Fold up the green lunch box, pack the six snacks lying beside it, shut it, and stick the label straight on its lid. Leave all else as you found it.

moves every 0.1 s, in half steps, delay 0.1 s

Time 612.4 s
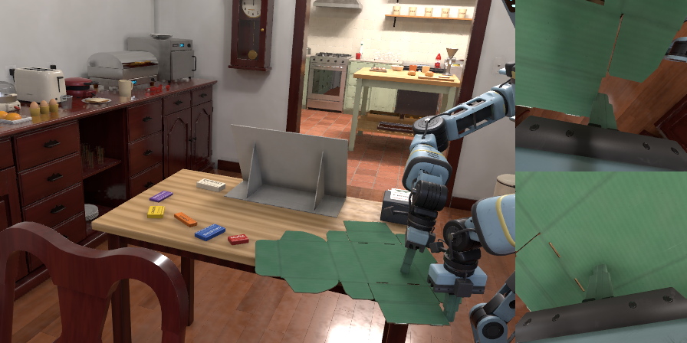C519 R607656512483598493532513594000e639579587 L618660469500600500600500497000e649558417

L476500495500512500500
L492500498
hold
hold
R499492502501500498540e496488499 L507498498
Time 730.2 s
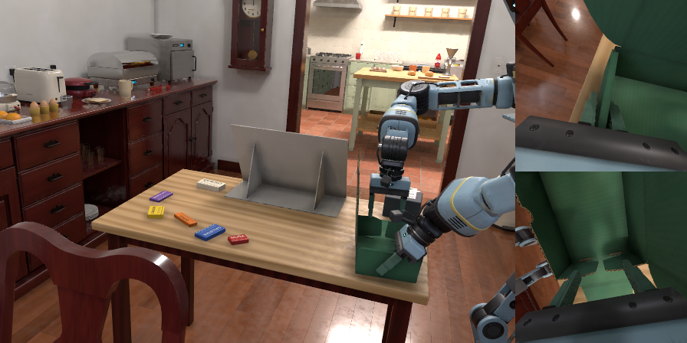C519 R604639560501600499402501521075e635557626 L588652508442581511522502597011e635563441

hold
hold
L499528496489498509515
L498528493480498511500
L498530493482496512500
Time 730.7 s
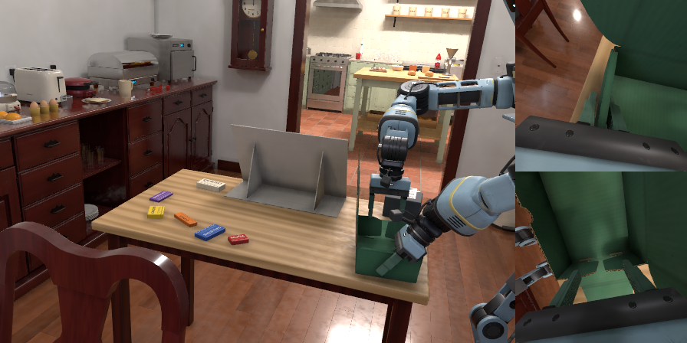C519 R604639560501600499402501521075e635557626 L588652508441581508523507597025e634563442

hold
L498530499495498509500
L500528500498498508500
L501514504509496505500e505514497
L501498511520496504500e509506484
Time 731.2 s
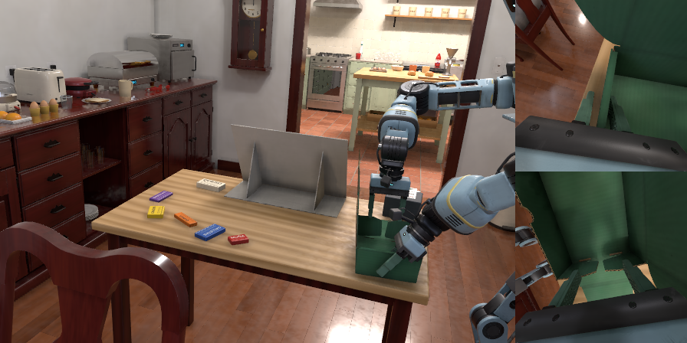C519 R604639560501600499402501521075e635557626 L588652507441580504523512597026e633563444

L500496508
L499500504504498507500
hold
L501504498
R500498500500500500460 L501504498499500502474
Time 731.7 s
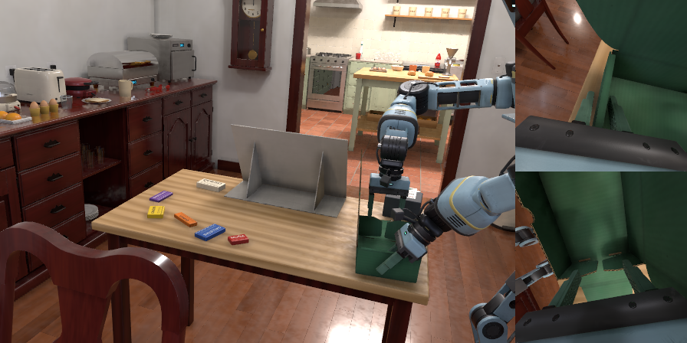C519 R604639560501600499402501521075e635556626 L588651509439579510521504598026e634563441

R500478500500500500460
R500458494500504500460
R504470464502522499460
R512492443506542500460e484496448
R524502490508560500500e496494486
